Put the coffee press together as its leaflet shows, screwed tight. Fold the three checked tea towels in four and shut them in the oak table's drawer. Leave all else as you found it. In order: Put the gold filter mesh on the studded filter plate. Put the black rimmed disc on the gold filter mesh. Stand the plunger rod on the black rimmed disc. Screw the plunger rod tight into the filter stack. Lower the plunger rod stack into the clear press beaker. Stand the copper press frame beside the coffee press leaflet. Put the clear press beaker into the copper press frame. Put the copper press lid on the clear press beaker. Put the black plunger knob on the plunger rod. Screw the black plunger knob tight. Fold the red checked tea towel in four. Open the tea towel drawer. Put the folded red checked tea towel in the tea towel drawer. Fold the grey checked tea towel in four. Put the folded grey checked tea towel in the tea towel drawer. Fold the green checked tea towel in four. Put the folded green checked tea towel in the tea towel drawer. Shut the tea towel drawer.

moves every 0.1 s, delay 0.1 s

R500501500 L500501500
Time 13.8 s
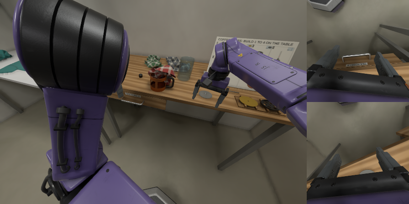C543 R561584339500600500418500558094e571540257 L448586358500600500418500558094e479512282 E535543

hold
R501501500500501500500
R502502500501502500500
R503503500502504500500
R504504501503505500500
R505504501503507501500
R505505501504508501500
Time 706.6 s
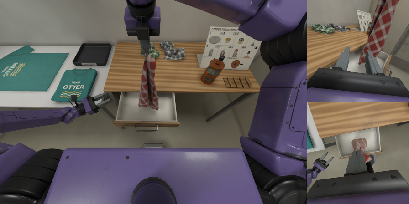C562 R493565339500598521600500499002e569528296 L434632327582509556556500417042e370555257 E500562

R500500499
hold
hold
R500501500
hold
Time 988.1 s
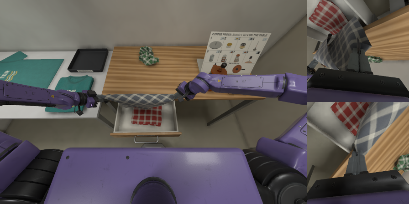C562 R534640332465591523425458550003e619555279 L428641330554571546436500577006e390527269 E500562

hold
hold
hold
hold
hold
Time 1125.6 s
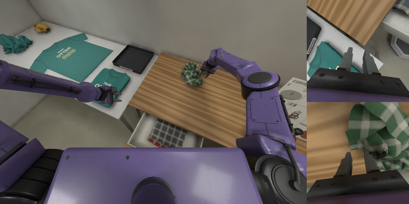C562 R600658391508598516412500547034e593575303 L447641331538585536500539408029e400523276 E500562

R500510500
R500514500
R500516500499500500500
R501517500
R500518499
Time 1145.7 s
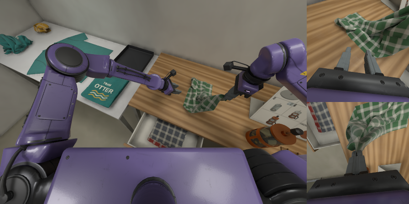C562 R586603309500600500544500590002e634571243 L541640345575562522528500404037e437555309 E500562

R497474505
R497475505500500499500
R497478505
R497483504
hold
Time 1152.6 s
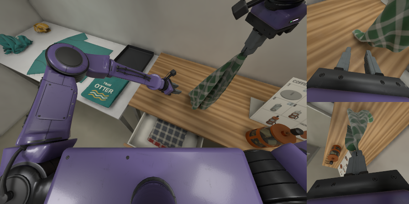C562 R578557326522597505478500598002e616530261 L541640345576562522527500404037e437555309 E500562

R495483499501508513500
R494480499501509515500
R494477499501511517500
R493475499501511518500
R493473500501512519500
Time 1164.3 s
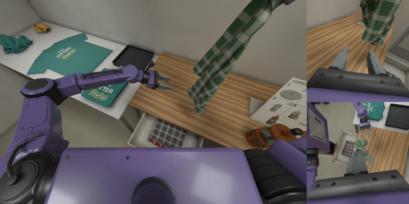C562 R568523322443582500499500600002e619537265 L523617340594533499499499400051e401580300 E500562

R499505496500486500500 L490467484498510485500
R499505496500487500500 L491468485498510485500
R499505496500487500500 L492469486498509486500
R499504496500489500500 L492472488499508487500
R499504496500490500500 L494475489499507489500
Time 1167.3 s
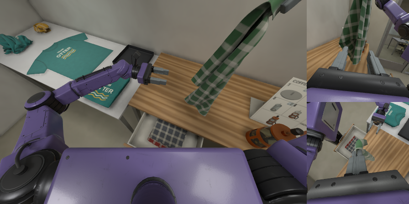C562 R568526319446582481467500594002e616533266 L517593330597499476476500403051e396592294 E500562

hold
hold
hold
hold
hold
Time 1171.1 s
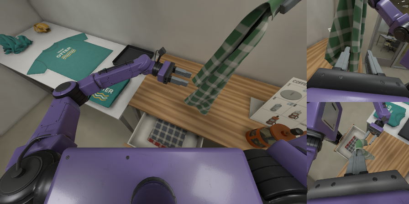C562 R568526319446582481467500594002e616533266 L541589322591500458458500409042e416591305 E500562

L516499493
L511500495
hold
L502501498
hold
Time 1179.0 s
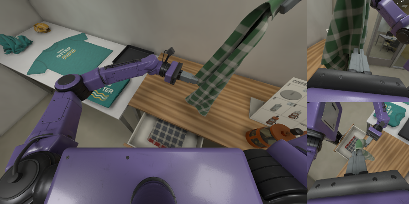C562 R568526319446582481467500594002e616533266 L547588321590500456456500410002e422583308 E500562

R502502503 L497497498493497497500
R502503504502498497500 L495496496490495496500
R503503505502497497500 L494494494487494495500
R504503507503497496500e492488497 L493493493484493494500
R505504508503496496500e491487496 L492491492482492494500
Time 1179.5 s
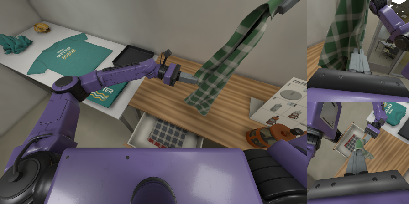C562 R569527321448584482465499594002e615532266 L546586319592491462461491408002e419586307 E500562

R505505509504496495500e491487497 L492491492480492494500
R505506510504495495500e491488499 L492489491478491495500
R505506511505495495500e490489499 L491489491478491497500
R506507512505495495500e490489500 L491488490478491498500
R506506512505495494500 L491488490480491500500
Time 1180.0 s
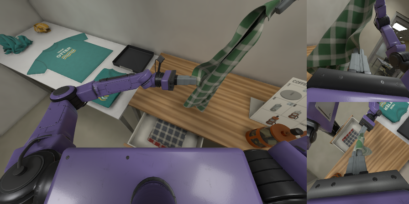C562 R571529325455588483459497591002e611526265 L543582316595475479471466410002e411595301 E500562

R507507511505495494500 L491488490481492502500
R506507511505495493500 L491487491483492505500
R506508512505494494500 L492487491485493507500
R505508512505494494500 L493487491487493508500
R506508512505494494500 L494488492490493510500
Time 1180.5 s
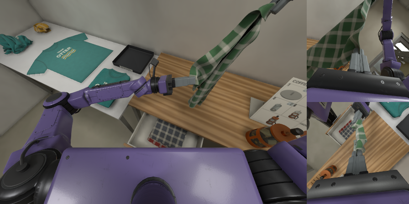C562 R574531330464592487452494587002e607523266 L539576312597476498484442420002e404598297 E500562

R506508512505495494500 L494488493492493512500
R505508512505495494500 L495487493495494513500
R505508512505495494500 L496487494496494514500
R505508512505494494500 L497487495498494515500
R505508512505494494500 L498488495500493517500
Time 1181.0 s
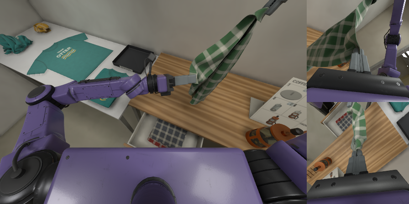C562 R576534335472596490445493583002e605522268 L537571309599491509500432427002e399585298 E500562

R504509511505494494500 L499488495501494518500
R504509511505495494500 L501487494502494518500
R504509511505495494500 L503487493502495519500
R504510511505495494500 L504487491503494519500
R504510511505494494500 L505487491503494520500
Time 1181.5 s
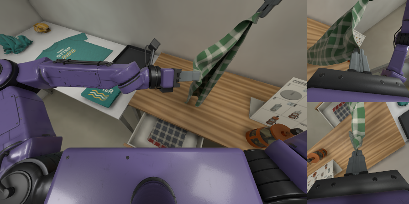C562 R578538340483598496437492577002e604522270 L536564307597518518526436428002e399556298 E500562

R504510511505494494500 L506487489502494520500
R503510511505494494500 L508487489502495521500e526439475
R503510511505494494500 L509487487500494521500e529448477
R503511511505495494500 L510487486500494521500
R503511511505495494500 L511487485497493521500
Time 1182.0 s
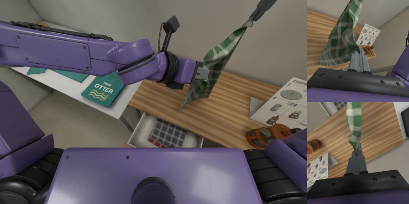C562 R579542345492600502430493571002e604523271 L539558303585545527550450429002e409528289 E500562

R502511511505495494500 L512488485496493520500
R502510511505494495500 L512488485493493519500
R502510511505494495500 L512489485491493518500
R501510510504495495500 L512489486489492516500
R501510509504496495500 L512490487487492514500
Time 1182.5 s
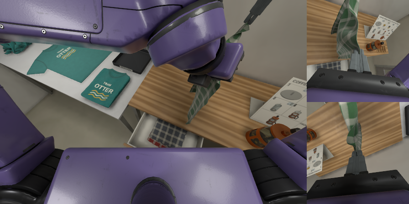C562 R580546350500600509424494565002e605525272 L544553296565570531569463438002e424516283 E500562

R501509507503496496500 L511491488486493512500
R501508506503496496500 L509492489486494510500
R501507506503497497500 L508493490487495508500
R500506505503498497500 L507494492488495507500
R500504503502498498500 L505496494491497505500
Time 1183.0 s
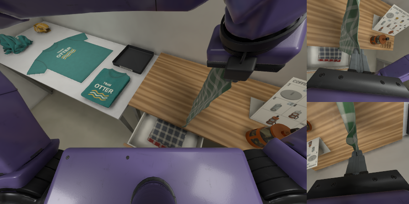C562 R581550353506599514420496560002e606526273 L549548291548585521581466453002e439512280 E500562

R500503502 L503498497493498503500
L501499498496499501500
hold
hold
L500501500
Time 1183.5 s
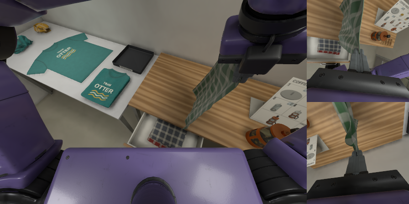C562 R581551354507599516419497559002e606527273 L550547289543589513585466459002e444513280 E500562

hold
hold
hold
hold
hold
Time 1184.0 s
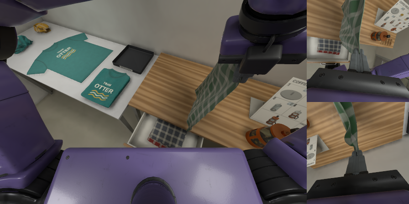C562 R581551354507599516419497559002e606527273 L550547289543589514585466459002e444513280 E500562

hold
hold
hold
hold
hold
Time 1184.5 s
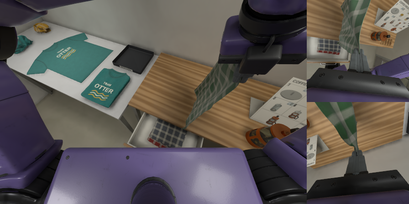C562 R581551354507599516419497559002e606527273 L550547289543589514585465459002e444513280 E500562

hold
hold
hold
hold
hold
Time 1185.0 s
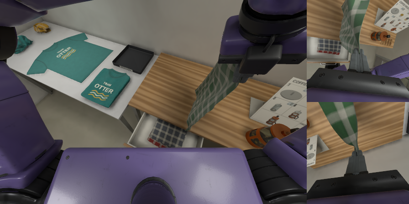C562 R581551354507599516419497559002e606527273 L550547289543589514585465459002e444513280 E500562

hold
hold
hold
hold
hold
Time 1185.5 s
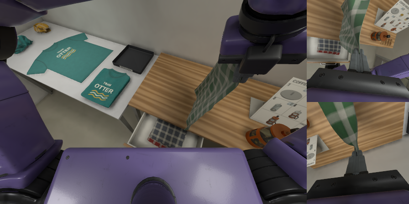C562 R581551354507599516419497559002e606527273 L550547289543589514585465459002e444513280 E500562

hold
hold
R501501500 L501501499
R503502499 L503502499
R506503498 L506503497
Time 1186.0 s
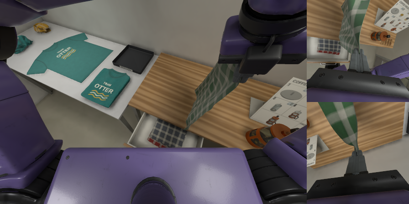C562 R581551354507599516419497559002e606527273 L550547289543589514585465459002e444513280 E500562

R509504496500501500500 L509504496
R511505496 L511506495
R512506495500502500500 L512507495
R512507496 L511509495
R511508497500502500500 L510509496
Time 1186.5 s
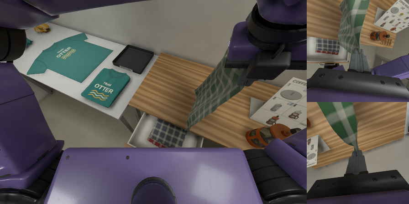C562 R585552353507599516420497560002e609528271 L554549288543589514585466459002e447513280 E500562

R508509498 L508510497
R506510498500502500500 L506510498
R504511499 L503511499
R501511500500501500500 L501512499
R497512502500501500500 L497513501
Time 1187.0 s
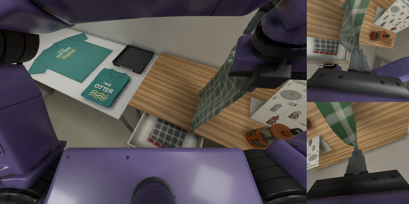C562 R589556352508598515421497562002e612530270 L557553287543589514585466459002e450514280 E500562

R492512503 L492513503
R488513505 L488513506
R485513506 L485513507
R484513507 L484513508
R484513508 L483513508e484500503
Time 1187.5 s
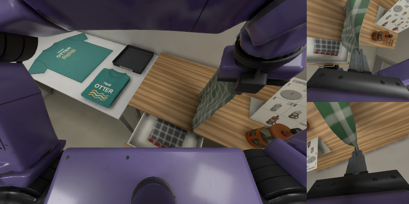C562 R586561353508599515422497563002e612532271 L554558288543589514584465459002e447515283 E500562

R483512508 L483512508e484500503
R482512509 L482511508500500501500
R480511509 L481511508
R480511509 L480511509
R480511509 L480511510
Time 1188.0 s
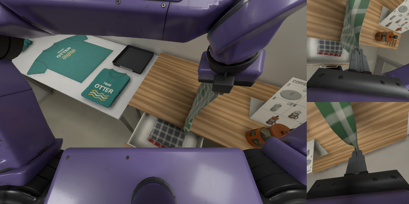C562 R578566357508599515422497563002e609533276 L547563292543589514585466459002e439516285 E500562

R480512509 L480512509
R481512509 L481513509
R481513509 L481513508
R482512509 L481512509
R482513509 L482512508
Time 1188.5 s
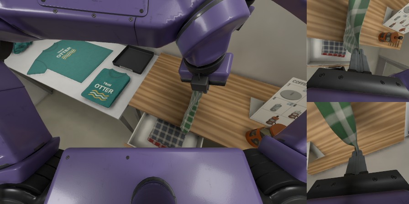C562 R570571361508599515422497563002e606533281 L539568296543589514585466459002e431518287 E500562

R483512508 L483512508
R484512507 L484512507
R486510506e495507509 L486510506
R489508505e496506507 L488509505
R492506504 L492506504
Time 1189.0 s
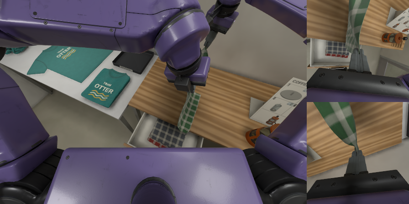C562 R563576365508599515422497562002e602535286 L532573299543589514585466459002e424521288 E500562

R495504502 L495505503
R497503501
hold
hold
hold
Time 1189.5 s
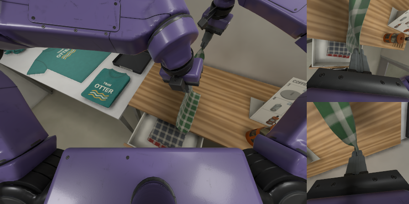C562 R560577366508599515422497563002e601536287 L529574300542590514585466459002e422521288 E500562

hold
hold
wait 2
R500502500 L499503500
R499504500 L498505500
R498509501500499500500 L497509500
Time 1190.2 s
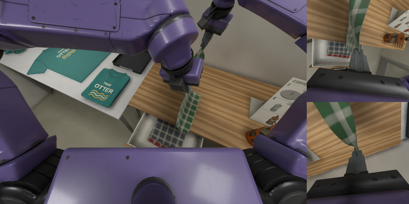C562 R560577366508598515422497562002e601536287 L529574300542590514585466459002e422521288 E500562

R496513501 L496512500
R494518502500498500500 L494517501
R493521502500498500500 L492521502
R492524503500497500500 L490524503
R490526503 L489526503
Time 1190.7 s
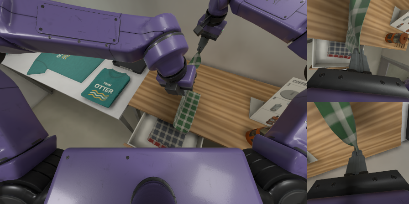C562 R558584367508599515421497561002e601538289 L527581301542590514585466459002e420523289 E500562

R489527505501497500500 L488527504
R487527505 L486528504
R485527507 L484527506501500501500
R482526508500499500500 L482526507501500502500
R479525509 L479526509502500503500
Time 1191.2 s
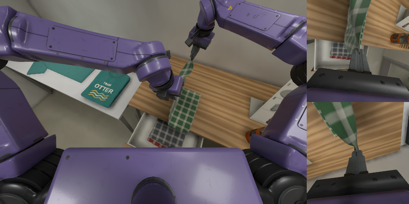C562 R553595369507598516419496559002e600542292 L521592303542590514585467459002e416527291 E500562

R477525510 L478525511502500503500
R478525510 L477525511502500503500
R479525510 L479524510501499503500e490504498
R482525509 L482525508501500503500e494503499
R486526507 L486526507501500503500
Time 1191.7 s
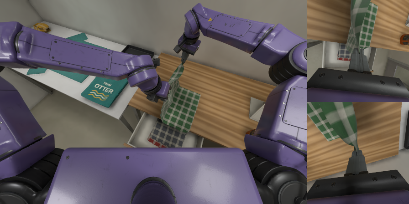C562 R544606373508598516419497558002e593547298 L512602307539591516586471458002e411530291 E500562

R492527504501500502500 L492527504502500504500
R498528501501500503500 L497528501503500506500
R504529498502500504500 L503529498504500507500
R508529496502500504500 L508529496504500508500
R512527494502500504500 L512528494504499507500
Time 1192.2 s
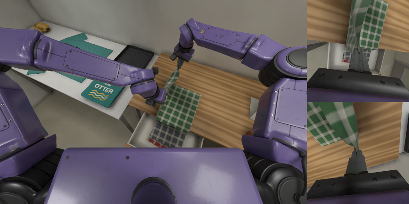C562 R542617374505598517419493558002e592553301 L510614308532593519588479457002e414530293 E500562

R514525493502500504500 L515525493503499506500
R517523492502500504500 L517523492502500505500
R519522490502499503500 L519521491502500504500
R521522489501499503500 L521521490502500504500
R522521489501500503500 L522521489503500504500
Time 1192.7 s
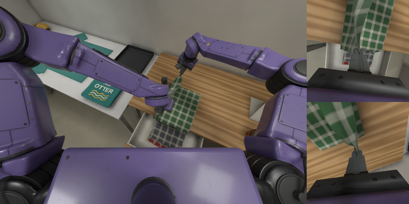C562 R548627371499598520419487558002e601558297 L517625305524594523589488457002e430530297 E500562

R522521489501500504500 L522521489503500504500
R522521489502500503500 L521521489502500504500
R521521490502500503500 L520521489502500503500
R520521490 L520521490502500502500
R519522490501500503500 L520521490502500501500
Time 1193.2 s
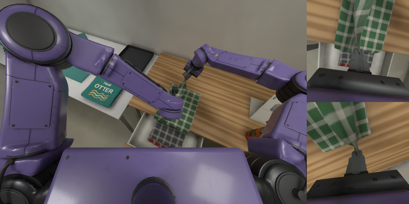C562 R558636367495597522420482558002e610563291 L526633301518595526590495457002e447532299 E500562

R519522490 L520522490502500501500e534510497
R519522491501500503500 L519522490502500501500
R519521491501500502500 L518521491503500501500
R518519492501500502500 L517519492e524517500
R515518492501500502500 L515518492502500501500e518521504
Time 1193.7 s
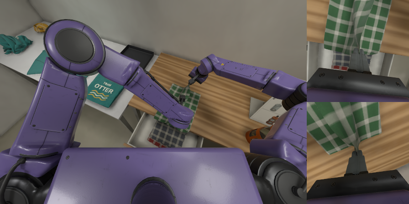C562 R566645363491597524421479557002e616567285 L534643297516594529590498457002e461537298 E500562

R512516494501500502500 L513515494e512522506
R510513495 L510513494e510519504
R508510496501500501500 L508509496501500500500e506514503
R506506497 L505506497e503511503
Le501507503
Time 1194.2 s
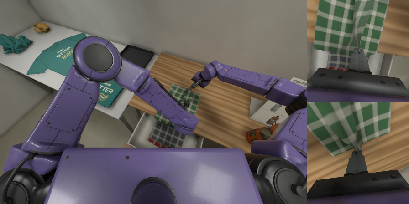C562 R571651360489596525421476557002e620570280 L539648294515594531590500457002e468545299 E500562

R500502499e501503499
hold
hold
L500501500
hold
hold
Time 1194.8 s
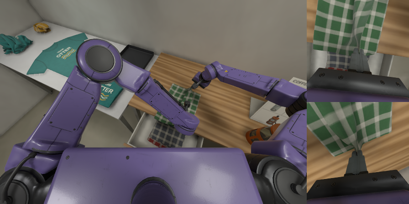C562 R571651360489596525421476557002e621571280 L540648294515594531590500457002e468547300 E500562

R501501500 L501502499
R502503499500499500500 L502503499e501506502
R505505498 L505506497e503511503
R507508496499498500500 L507509496e505515503
R509510495499497500500 L510512494500501500500e507519503
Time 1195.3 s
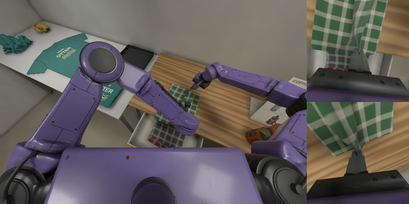C562 R572652359489596525421476557002e621571279 L541649294515594531590500457002e468549300 E500562

R511512494499497500500 L512514493e508523503
R512513494499497500500 L513515493e508527503
R512513493499497500500 L513516493e508527502
R512514493499497500500 L512516493e508528501
R512514493499497500500 L512516493e508528500
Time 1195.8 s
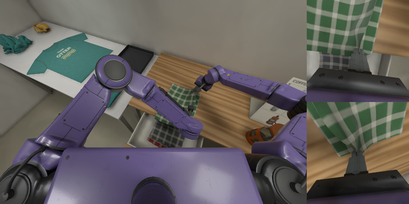C562 R577657357488597522419477553002e622572277 L546655291515594531590500456002e471559302 E500562

R512514494 L512516493501500500500e507534500
R511514494e502500498 L512517494502500500500e503538500
R511513494500499500500e503505495 L511516494502500499500e502539499
R510512495 L509516495502500499500e501536498
R508509496 L507512496502500499500e499529498
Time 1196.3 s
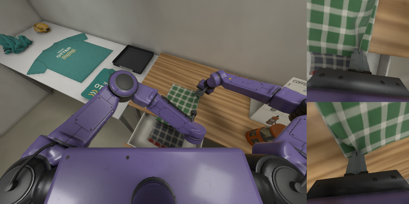C562 R582663354487597521417478552002e624573275 L551662288515593532590500456002e474573302 E500562

R505507497 L505509497e499521498
R503505499 L503505498e498514499
L501503500e497510500
R502503502 L501502502e497509500
R502503503 L501501504e498507500
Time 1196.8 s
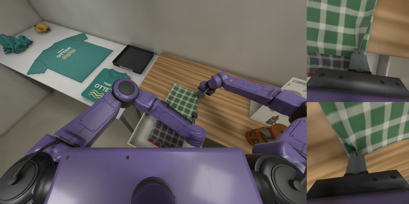C562 R584665354487597522417478551002e625575274 L553665287516593533590500456002e473583301 E500562

R502503504 L502501505e497507500
R501503504 L502501504e497508500
R500501503 L501501503e496509500
R501501503 L501501502e496509500
L500501502e497507500
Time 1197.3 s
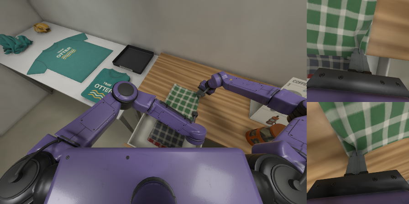C562 R585665355487597521417478551002e624575275 L554665289516593533590500456002e472586301 E500562

L501501501
hold
hold
hold
R499501499 L499501499
R499501498 L499501498
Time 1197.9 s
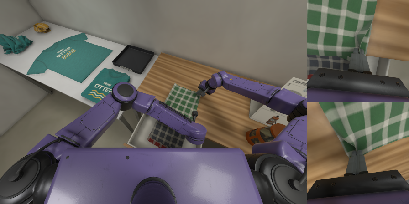C562 R585665355487597521417478551002e624575275 L554665289516593534590500456002e471588301 E500562

R498501497 L498501497
R498501497 L498501497
R498501497 L498501497
R499502497500500500513 L499501498500500500513
R499502498
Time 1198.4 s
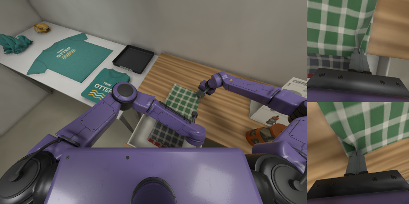C562 R585665354487597522417478551002e624575274 L553665288516593534590500456002e471588301 E500562

hold
hold
R500500500500500500513 L500500499500500500509
hold
R501499500500500500504 L501499499e500504499
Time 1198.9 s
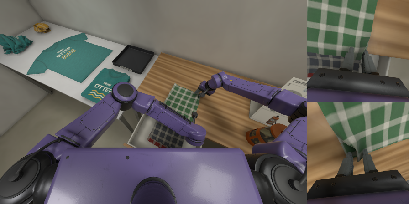C562 R584665354487597522417478551028e624575274 L553665288516593533590500456024e471588301 E500562

R501498499 L503499498e501505498
R502496499 L505497498
R501493499 L506495497
R501489500 L506491497500500500506
R499483501 L505485497
